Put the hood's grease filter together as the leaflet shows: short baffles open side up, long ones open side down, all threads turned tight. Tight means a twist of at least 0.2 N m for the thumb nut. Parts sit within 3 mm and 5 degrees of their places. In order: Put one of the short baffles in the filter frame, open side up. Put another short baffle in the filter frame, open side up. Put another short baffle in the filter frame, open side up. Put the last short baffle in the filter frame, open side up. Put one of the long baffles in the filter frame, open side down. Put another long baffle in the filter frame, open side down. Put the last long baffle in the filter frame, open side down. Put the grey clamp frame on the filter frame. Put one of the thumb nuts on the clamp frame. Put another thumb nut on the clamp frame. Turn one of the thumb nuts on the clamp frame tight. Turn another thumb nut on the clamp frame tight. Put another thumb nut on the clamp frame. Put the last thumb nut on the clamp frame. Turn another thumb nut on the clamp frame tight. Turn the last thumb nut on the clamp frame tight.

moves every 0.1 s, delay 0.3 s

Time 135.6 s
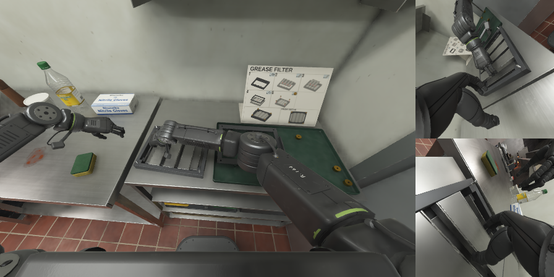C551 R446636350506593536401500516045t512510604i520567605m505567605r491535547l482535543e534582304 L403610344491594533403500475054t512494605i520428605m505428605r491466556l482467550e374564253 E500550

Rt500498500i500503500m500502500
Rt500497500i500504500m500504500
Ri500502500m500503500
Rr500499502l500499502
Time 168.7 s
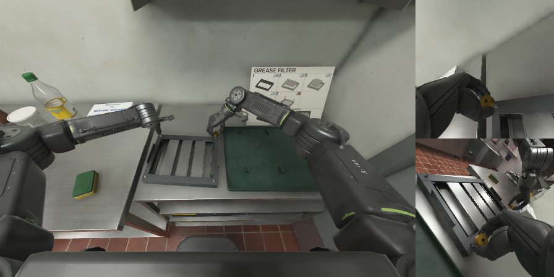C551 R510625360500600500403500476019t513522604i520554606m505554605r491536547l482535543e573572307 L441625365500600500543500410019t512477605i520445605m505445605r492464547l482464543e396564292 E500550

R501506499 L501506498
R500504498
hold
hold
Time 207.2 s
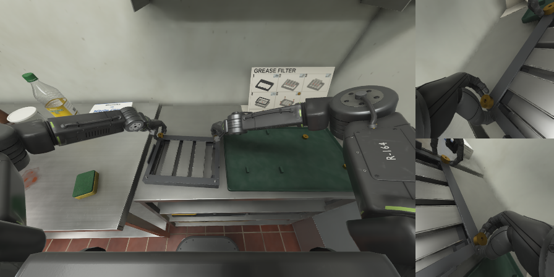C551 R512631360499600504452496588021t513522605i520558605m505555605r492534556l482532550e581550307 L442631363499600497472496404037t513486604i520436605m505436605r492467554l482467549e391558288 E500550

Rm500489496r500500498 Lt500494500i499502500m500502500
Rr500500498l500500498 Lt501488497i499504499m500504498r500500498l500499498
Lt502482494i499507498m499508496l501500498
Rr500500498l500500498 L500500499500499500500t502480493i499509498m499511496r500500497
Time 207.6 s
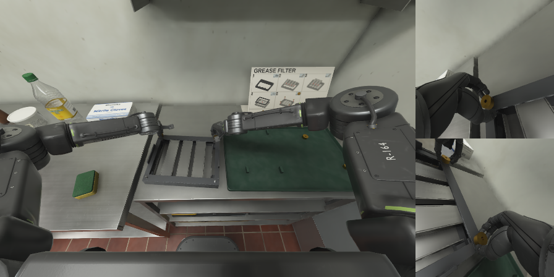C551 R512632360499600503452496588018t513524604i521557605m504554604r492533553l483533547e581551307 L442631364499600503533503406027t513480604i520442605m505441605r492466556l482467550e396563292 E500550

R500500499500509500500 Li499511497m499512496l501500498
R500500499500519500500e493507503 Lt500487496i499507498m500509497r500500498
R500500498500529500500i498486495m500490496r500501498l500501499 Lm500508498r500500498l500500498
R500500498500534500500 Lr500500498l500500498
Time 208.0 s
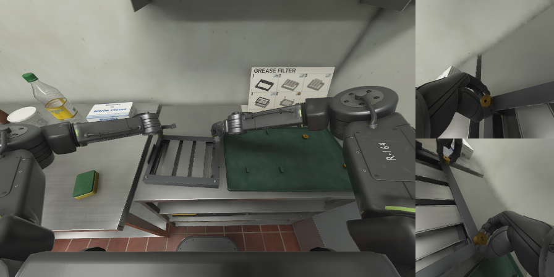C551 R512632360499600504452496588018t513524604i520556606m505554605r492533551l483533545e581551307 L442631364499600503538504407020t513475603i520443605m505442604r492466554l482467548e397563293 E500550

R500500499500536500500t504523492i498487496m500491496 Lr500500498
R500500499500536500500e478510507
R501500499500536500500t506523492r499501499l500501499 Lr500500498l500499498
R501499499501536500500
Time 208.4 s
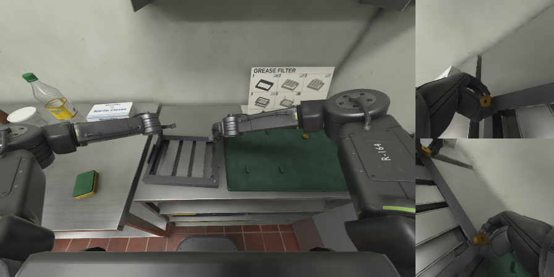C551 R512632360499600503475497597018t511524604i521556605m505553605r492534548l482534544e579553308 L442631364499600503538503408020t513476604i520444605m505442605r492466551l482467546e397563293 E500550

R501499499501528500500 Lt501485495i499507498m500509497r500499498
Rt507522492i497489496m499492497r500501499 Lt501483494i499509498m500510497l500499499
Lt501480493i499510497m500511496
Rt508521493 Lt501479492r499499499
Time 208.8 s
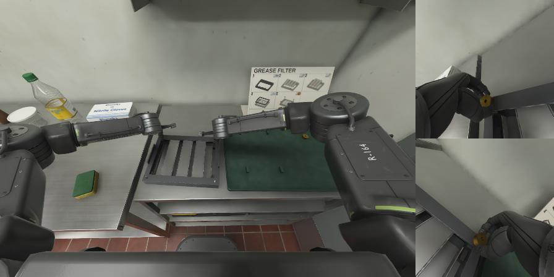C551 R512632360500600503513497599017t510524604i521555605m505553604r492535548l482535543e573556310 L442631364499600503538503408020t513475604i520444605m505442605r492466549l482466544e397563293 E500550

Rt508522492i497488496r500501500
Rt508523491 Li498510497m499511496
hold
hold
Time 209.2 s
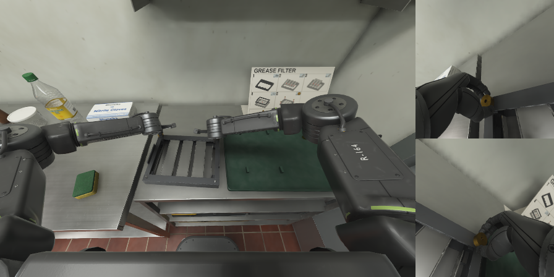C551 R512632360501600504528496596017t510524604i521555605m505552604r492536547l482535543e570557310 L442631364499600503538503408019t513475604i520444605m506443605r492465548l482465543e397563293 E500550

R500500500500490500500t508524491i498487496e505495499
R500500500500482500500t508525491m500492497 L500500499500502500500
R500499500500482500500 L500500499500511500500
Rt507524491m500493497 L500500499500521500500t501483494i499509497m500510496r500499499
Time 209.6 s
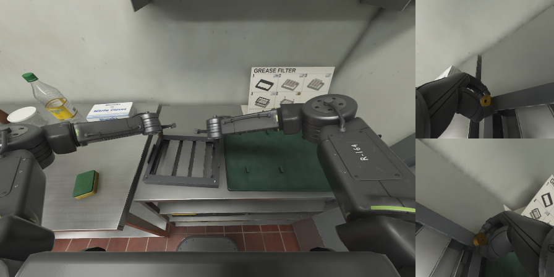C551 R512632360501600504528496596017t511524604i520555605m505552604r492536547l482535543e570557310 L442631364499600503538503408019t513475604i520444605m505443605r491465547l482465543e397563293 E500550

Rt505523491m500494497 L501499499500530500500t500487496i499507498m500508497
Rt504521493m500495498 L500499499500534500500t500484495i499508498m500509497e486493487
Rt503521493i498487496 L501499499501536500500t498485495i499507498m500508497
Rt503520493m501496498 L501500499501537500500t497483494i499508498m501509497
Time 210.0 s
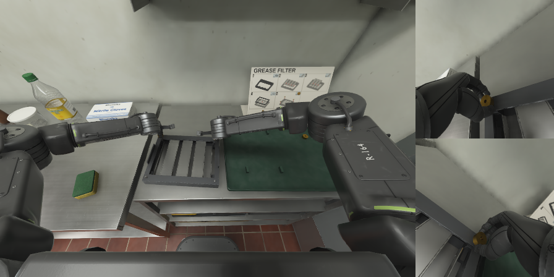C551 R512632360500600504512496599017t514524604i520556605m504551604r492536547l482535543e573556310 L442631364499600503530503405019t514475604i520444605m505443605r491465547l482465543e395563292 E500550

Ri498488496 L501500499500537499500t497481493i499510497m501510497
L501500499500535499500t497480492m501511496e497487499
L501499499501526499500t496480492
Rt503522493i497487496m500495498 L501499500501515500500
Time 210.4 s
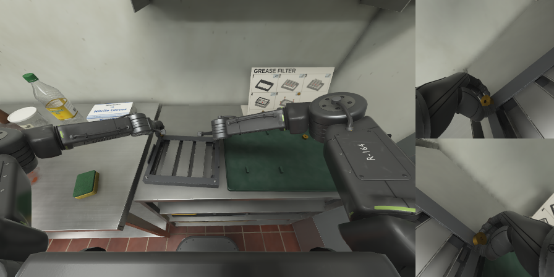C551 R512632360501600504511496599018t514523604i520556605m504551604r492536547l482535543e573556310 L442632364500600503493503400018t516475604i519445605m504443605r491464547l482465543e391561288 E500550

Rt503523491i497486495m500494497
Rt503524491i498485495m500493497 L499499500i499505499
Rt502517495i499489497m500497499
Rm500496499
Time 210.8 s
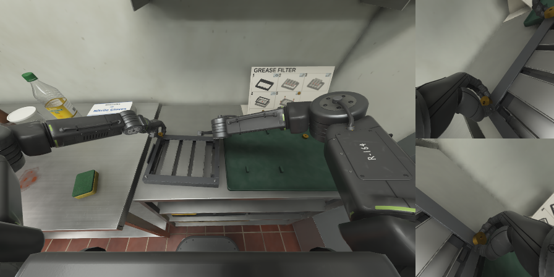C550 R512631360500600504511496599018t514524604i520556605m505552604r492536547l482535543e573555310 L443631364502600503463504407016t516474603i520448604m505443605r491464547l482465543e390557288 E500550

Ri498488497 Lt495482493
Ri498488496
hold
R501500499t501515495m500497498
R500500499t500508498i499494499m500498499 L499499500t497491497i500503499m500506498
R500499500t500501500i500500501m500500501 L498498501t501500500i500501500m500501500
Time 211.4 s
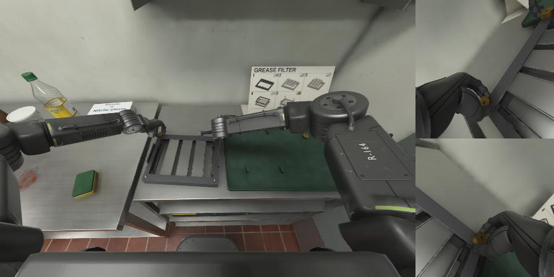C551 R512631360500600504511496599018t514524604i520557605m505552605r492536547l482535543e573555309 L442631364501600503462503408016t515474603i519448604m506443605r491464547l482465543e390556287 E500550

R499498500t500499500i500501500m500501500 L497498502t500501500i500499500m500499500
Rt500499500i500501500m500502500 L497497502t499501500i500498500m500498500
R499497500500491500500t500498500i500502500m500503500 L498498500500489500500t498501500i500498500m500498500
R500496500500475500500t500498500i500503500m500503500e514491496 L499497499500468500500t498501500i500497500m500497500e501504500
R500497499500459500500t500492500i500507500m500510500r500498502l500500502e522487493 L500497499500447500500t497507500i500492500m500494500r500501503l500500502e510518508
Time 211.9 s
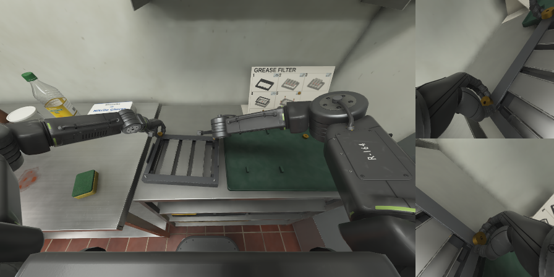C551 R511631360500600504511496599021t514522605i521558606m505554605r492536547l482535543e573555310 L442631365501600503462503408019t517476604i520446605m506442605r491464547l482465543e390556287 E500550

R501499499500449500500t499493500i499505499m500508500r500499503l500499503 L501498500501434500500t496509500i499490500m500496500l500501503
R502502498500454500500t499502500i499495499m501500500r500498508l500498507 L501499501502440501500t497498501i500498501m500505500r500502508l500502507
R502502499500469500500t500512498i499491499m500492499r500499506l501498505 L501500500502460501500t498496501i500499501m500508500
Rt499504500i500498500m500498500r500499505l501499504 L501501499i500499501m500505500
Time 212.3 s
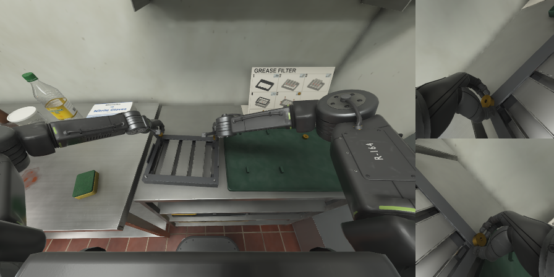C551 R511631360500600503484497599031t514518605i521563606m505560605r492535548l482535544e577554309 L441631364500600502494502400029t515480604i520440605m506437605r491465548l482465544e391559288 E500550

Rt500505500i500501500m500496500 L500501499501492501500t500495500i500498500m500506500
R500500498t500498501i500499500 Lt500495499i500504499m500503499
R501500498t501509498i499493499m500495499r500500499l500500499 L501500498500499500500t501489497i500509499m499505498r500500498l501500498
R501500499500505500500t501517495i499489498m500492497r500500497l500500498 Lt501485495i499510498m499507496
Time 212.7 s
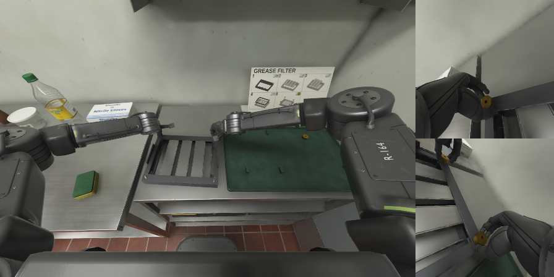C551 R511632360499600503453497588024t513523604i520560605m505558605r492534555l482532550e580551307 L441632365499600503537503407027t513479605i520437606m506442606r491466555l482467550e396564292 E500550

R501500499500516500500t501517494 Lm499507497r500500497
R501500498500526500500t501514495l501500498 Lt502484496i499506499m500509497l501500498
R501500498501533501500r500500498l501501498e489511504 Lt502483495m500510497r500500498
R501499499501535500500r500500498 Li500506499r500500498l501500498e502496503
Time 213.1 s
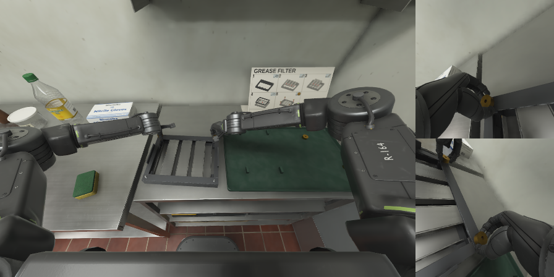C551 R511632360499600503454497589020t513525604i520559605m505556605r492534554l482533549e581551307 L441632365499600503538503408021t512476604i520443605m505443605r491466553l482467548e397564293 E500550

R501499499501536500500t503513496r500500498l500500498 Lr500500498l500500498
R501499499500537500500 Lt502484495i499506498r500500498
R501499499500537500500t506515495i498489497m499493497r500500498l500500498
R501499499500531500500t507518493i498488496m499493497r500500498 Lr500499498l500499498
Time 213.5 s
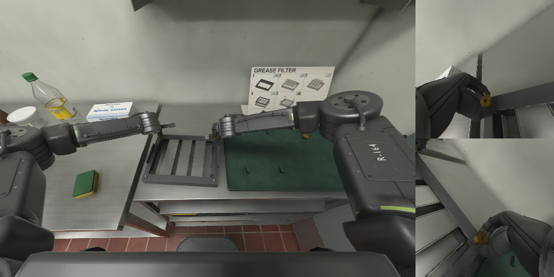C551 R511631360500600503486497599018t510526603i521558605m505555604r492534551l483533546e578554308 L441631365499600503538503408020t512476604i520443605m505443605r492466551l483467546e397564293 E500550

R500499499501520500500t508520492i498488496
Rt509522492i497486496m500495499r500501498l500501499
hold
Ri497485496l500501499 Lr500499499l500499499
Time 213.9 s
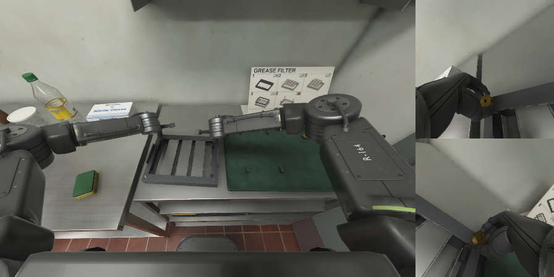C551 R512632360501600503523497597014t509527603i521557605m505550602r492534549l482533544e572557310 L441631365499600503538503408020t512476604i519444605m505443605r492466549l482467544e397563293 E500550

R499499500t511521491m500497499r499501499
Rt511519492i498486495l500501499
Rt512517494i498488497m500499500
Rt512515495i498489497m500500501r500501499
R499499500500494500500t512514496
R499499500500485500500t512513496i498490497m500501500e509495498
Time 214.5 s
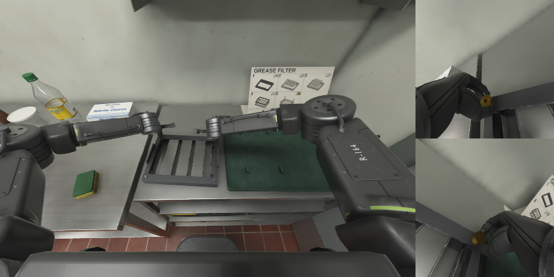C551 R512632360501600504528496596013t509528603i520556605m505550603r491535547l482535543e570558310 L441631365499600503538503408020t512476604i519444605m505443605r492465547l482465543e397563293 E500550

R499499500500482500500t510511497i498491497m500501500 L500499500500506500500
R499499500500485500500t509509498i498492498m500502501 L500499500500516500500
Rt509511496i499490497m500501500 L501499499500526500500t503481493i499507498m500512495r500499499
Rt509517494i499488497m500495498 L501499499501533500500t502484495i500506499m500510496
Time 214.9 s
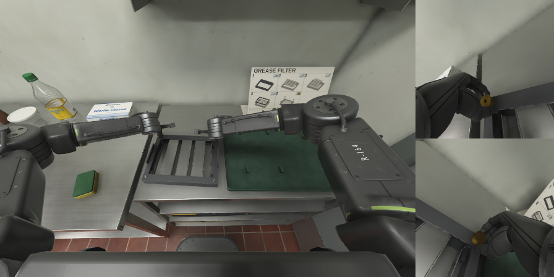C551 R512632360501600504521496598015t510526604i520557606m505551604r492536547l482535543e571557310 L441631365499600503538503408020t512476604i519444605m505443605r492465547l482465543e397563293 E500550

Rt509518493i499487496m500494497 L501499499501536500500t501482494i499507498m500511496
Rt509521492i498485495m500494497 L502499499500537500500t499480493i499509498m500512496
L502499499500537500500t498478492i499510497m500513495
Rm500497498 L501499499500536499500t497482493i500508498m501512495e496488498
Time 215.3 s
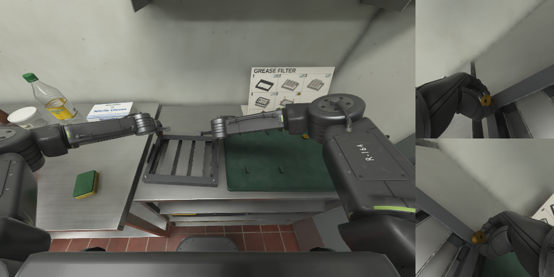C551 R512632360501600504512496599015t512526604i520558606m505550604r492536547l482535543e573557310 L441632365499600503513503401019t515475604i520443605m504443605r492464547l482465543e394562290 E500550

Rm500498499 L500499499501530499500t496485495i500504499m501511496
Rt508519492 L500498499501520499500t495483494i499504499m501513495
Rt508518493m500499500 Lt495481492i499504498m500514494
Rt508517494 Lt495480492
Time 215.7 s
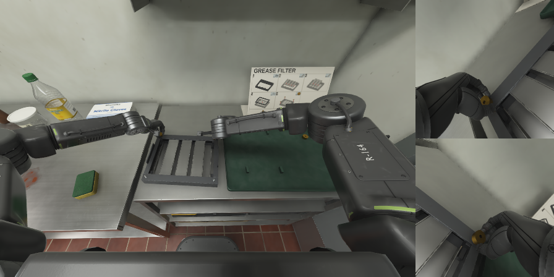C551 R512632360501600504511496599013t512527604i520558605m505548603r492536547l482535543e573556310 L441632365501600503474503404016t517474604i520446604m504443605r492464547l482465543e390560287 E500550

Lt494480492m500514494
Rt508516494
Rt508515495i498486496m500499500
R500499498t508514495i498487496m501500500
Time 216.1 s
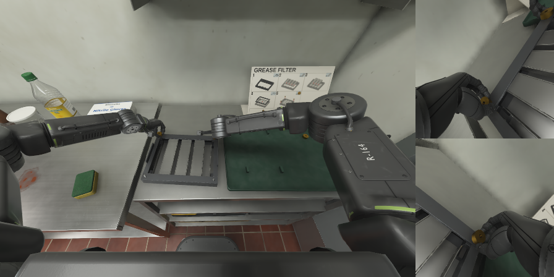C551 R511631360501600504511496599013t513528604i520558606m505549603r492536547l482535543e573556309 L441631365502600503462504408014t517473604i519449603m505444605r492464547l482465543e390557287 E500550

Rt507514495i498486496 L500499499t493480492i500502500
Rt504507498i499493498m500501500 Lt496490497i500501500m500508497
Rt499500500i500499500m499500500 L501498499t501500500i500499500m500501500
R500498499t500499500i500501500m499500500 Lt500501500m500499500
Rt500498500i500501500m500501500 L501497499t500501500i500498500m500499500
R501498499t501498500i500502500m500502500 Lt499502500i500498500m500498500
R501497499t501497500i500502500m500503500 L501497498t499502499i500497500m500497499
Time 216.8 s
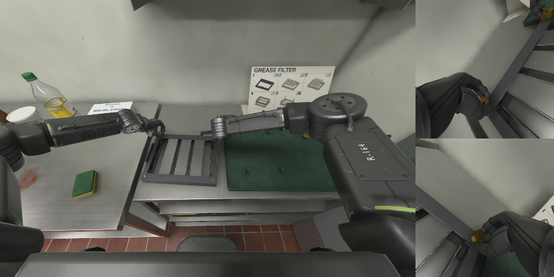C551 R511631360501600504511496599015t513527604i520560606m505550603r492536547l482535543e573556309 L441631365502600503462504408016t517474604i519448603m505443606r492464547l482465543e390557287 E500550

R501495499t500490500i500507500m500511501r500499503l500499503 L501495498t498511500i500490502m500492500r500501503l500500502
R501490499t500488500i500508499m500514501 L501490498t497512500i500488502l500501503
R501481498i500505499m500512501r500498506l500498505e502487500 L501481498r500502506l500502505
R503471497499498500500i500501500m500507501r500499503l500499503e505480499 L502470496501502501500i501495500e498492499
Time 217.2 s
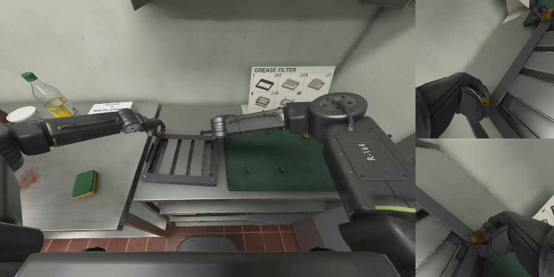C551 R511630360501600504511496599020t513524604i520562606m505552603r492536547l482535543e573556309 L441630365502600503462504408021t516476604i519445603m506440605r492464547l482465543e390557287 E500550

R508466493499493498500r500500502l500500503 L507464487502506503500t499502500r500500503l500500503e493485493
R516468486498486496500r500500502l501500501e511481496 L515464474504512507500r500500502l501500501e490484488
R524473479498478494500i500499500l501500501e535476485 L524468459507519510500r500500502l501500501e487484485
R532479473497471493500l500500501e545478479 L531474446509526514500l500500501
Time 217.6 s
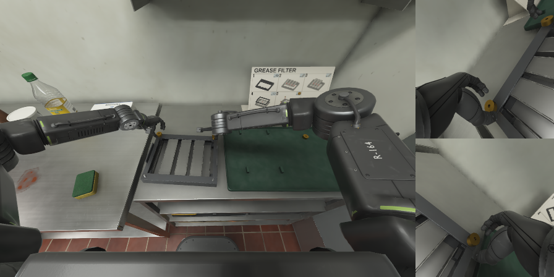C551 R511626360501600504510496599041t513513604i520568605m505565605r492534552l481533547e574553309 L441626364501600503461504408041t514487604i519434605m506434606r492466552l482467547e389555286 E500550

R538483468498465492500t499500501r500500502l500500501e550478473 L535477439510530516500l500500501
R541485464500461490500l500500501 L537479435510532517500t499500500r500500501l500500501
R542486462503460489500 L533482441509529515500
R542487461505461489500r500500501 L527486452507523512500
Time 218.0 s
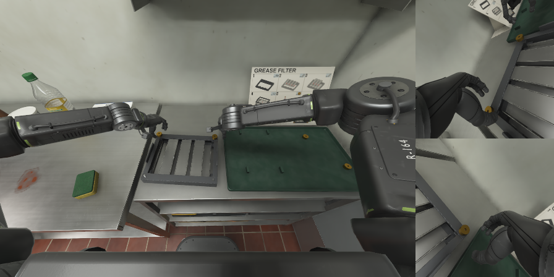C551 R519617354507600502486499599041t513512604i520567605m505566605r492534554l482533549e584545305 L448615353492599512443505418042t513488604i520434605m506434606r492466555l482467549e385550281 E500550

R541488462507462489500e552496454 L518491467505516508500
R539489463509464489500e551503450
R534490468509468490500e543509453
R527492474508474492500e534510459
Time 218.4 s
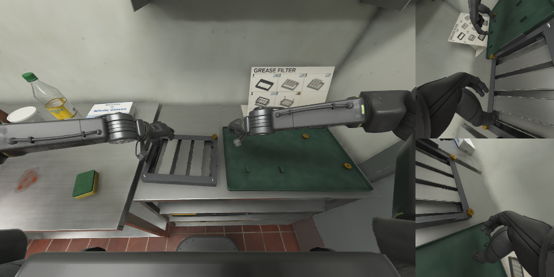C551 R530613345515599509451500587041t512512605i520567605m505566605r492534555l482533549e600539295 L456610338482595525422502437042t512488604i520434605m506434606r492466555l482467550e382548277 E500550

R518494482505482494500e521508472
R510497490e512504484
Re506503493
hold
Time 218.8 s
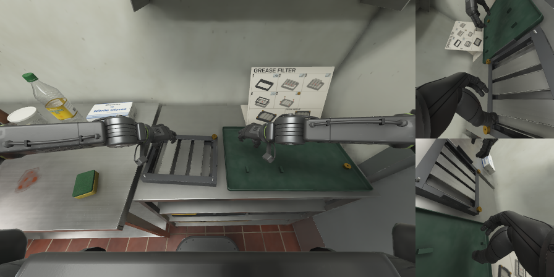C550 R541610335519595524424499565041t512512605i520567605m505566605r492534556l482533550e614541280 L459609334481594528418500443042t512488604i520434605m506434606r492466555l482467550e382548277 E500550

R500500498500500500500
hold
hold
R501499499
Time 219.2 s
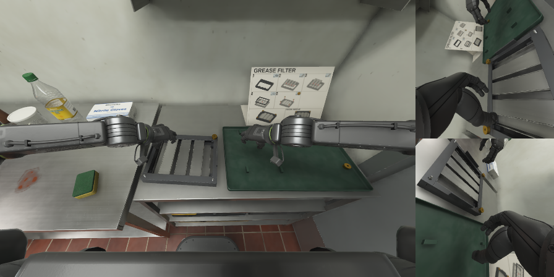C551 R544609333520594528418500558041t512512605i520567605m505566605r492534556l482533550e617542276 L459609334481594528418500443042t512488604i520434605m506434606r492466555l482467550e382548277 E500550

hold
hold
hold
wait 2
R499499499
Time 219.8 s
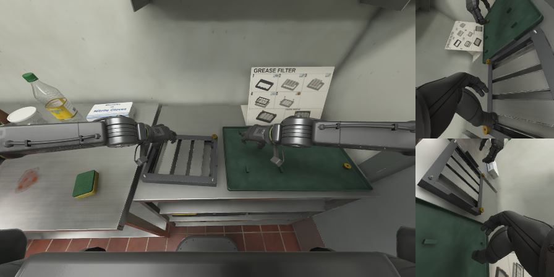C550 R544609333520594528418500558041t512512605i520567605m505566605r492534556l482533550e618543275 L459609333481594528418500443042t512488604i520434605m506434606r492466555l482467550e382548277 E500550

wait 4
R500500499 B500499496
B499497488
B499494479
L502499498 B498491470
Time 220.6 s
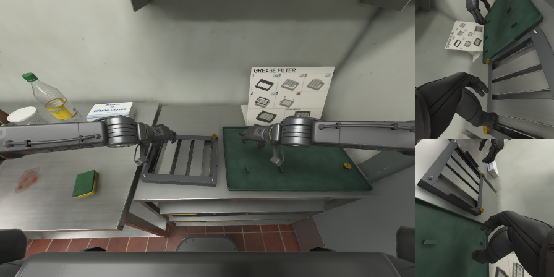C550 R544609333520594528419500558041t512512605i520567605m505566605r492534556l482533550e617543276 L459609333481594528418500443042t512488604i520434605m506434606r492466555l482467550e382548277 E500550

B498488462
B497486454
B496484447
B495483440
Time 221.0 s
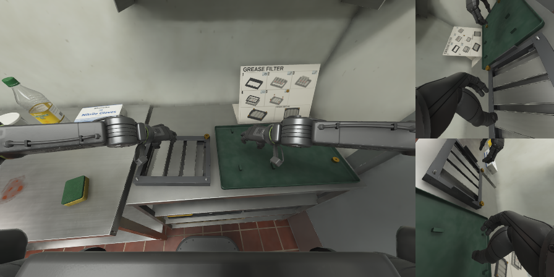C551 R544609333520594528419500558041t512512605i520567605m505566605r492534556l482533550e617543277 L459609333481594528418500443042t512488604i520434605m506434606r492466555l482467550e381548276 E500550

B495481434
B495479429
B495477424
B494477420
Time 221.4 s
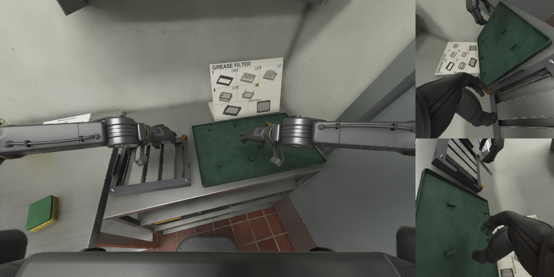C551 R544609333520594528419500558041t512512605i520567605m505566605r492534556l482533550e615543278 L459609333481594528418500443042t512488604i520434605m506434606r492466555l482467550e380548274 E500550

B493476417
B493475415
B494475414
B494475414
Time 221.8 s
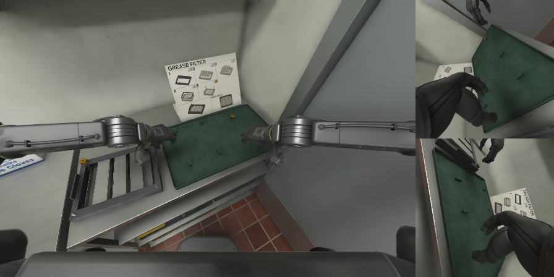C551 R544609333520594528419500558041t512512605i520567605m505566605r492534556l482533550e614543279 L459609333481594528418500443042t512488604i520434605m506434606r492466555l482467550e379548273 E500550

B493475415
B493475416
B494476418
B494477422
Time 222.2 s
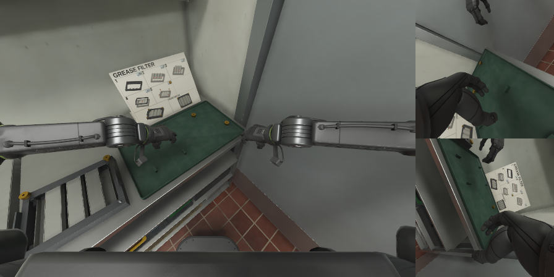C551 R544609333520594528419500558041t512512605i520567605m505566605r492534556l482533550e614543279 L459609333481594528418500443042t512488604i520434605m506434606r492466555l482467550e379548274 E500550

B494479427
B495480432
B496482437
B496484444
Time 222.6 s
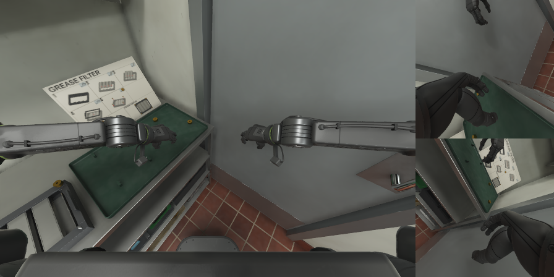C551 R544609333520594528418500558041t512512605i520567605m505566605r492534556l482533550e617543275 L459609333481594528418500443042t512488604i520434605m506434606r492466555l482467550e382548277 E500550

B496486451
B497488459
B498490467
B499493476
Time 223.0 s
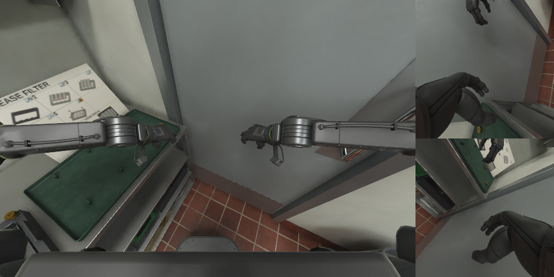C551 R544609333520594528418500558041t512512605i520567605m505566605r492534556l482533550e615543278 L459609333481594528418500443042t512488604i520434605m506434606r492466555l482467550e380548275 E500550

B499495484
hold
hold
hold
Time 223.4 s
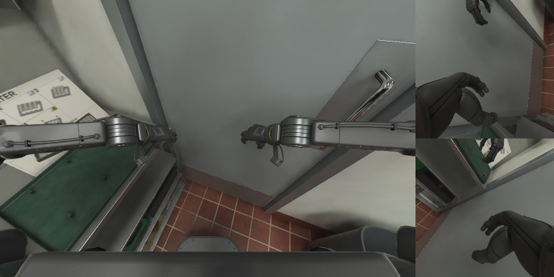C550 R543609333520594528419500558041t512512605i520567605m505566605r492534556l482533550e616543276 L458609333481594528418500443042t512488604i520434605m506434606r492466555l482467550e381548277 E500550

L494501504500496499500 B500500500
L490503511499491498500
L482506521498483496500
L475508530497476495500
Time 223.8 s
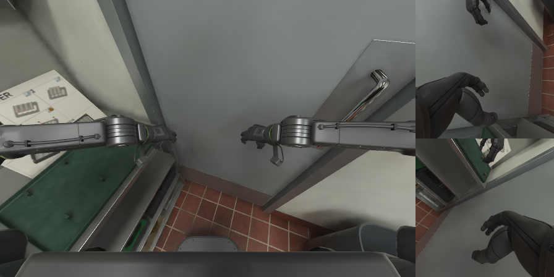C550 R544609333520594528419500558041t512512605i520567605m505566605r492534556l482533550e618543276 L459609333481594528418500443042t512488604i520434605m506434606r492466555l482467550e382548277 E500550

L467511537496470493500
L462512542496466492500
L459513545497464492500
L459513546497463492500e509505513
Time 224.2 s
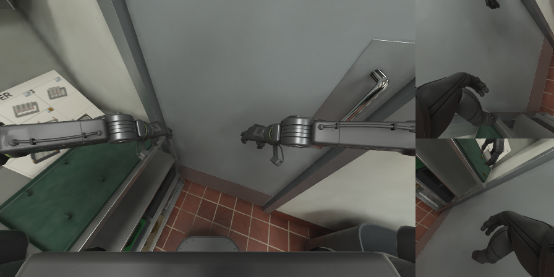C550 R544609333520594528419500558041t512512605i520567605m505566605r492534556l482533550e617543276 L453611340480596522429502429042t512488604i520434605m506434606r492466555l482467550e382549277 E500550

L460513544498464492500
L461512543498464492500
L460512543499464492500
L459513544499463492500
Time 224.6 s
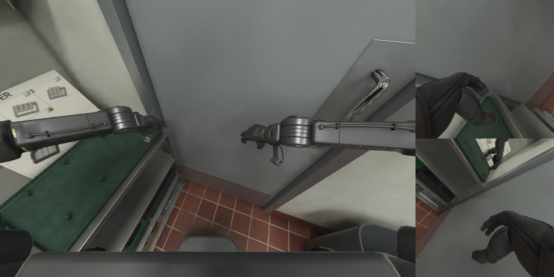C551 R544609333520594528419500558041t512512605i520567605m505566605r492534556l482533550e618543276 L441615354483598510461503408042t512488604i520434605m506434606r492466555l482467550e384551280 E500550

L458513545500463492500
L458514545500462492500
L460515543501463492500e526511526
L463516540501466493500
